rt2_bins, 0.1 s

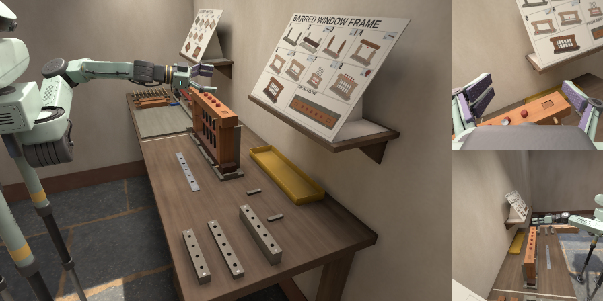R 777 56 379, 96 -21 -16, -25 -93 -28, 120. Base. Camera 444 -871 622, 33 81 -48, 93 -38 0

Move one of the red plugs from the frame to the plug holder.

0 126 135 123 123 133 134 0 128 128 128
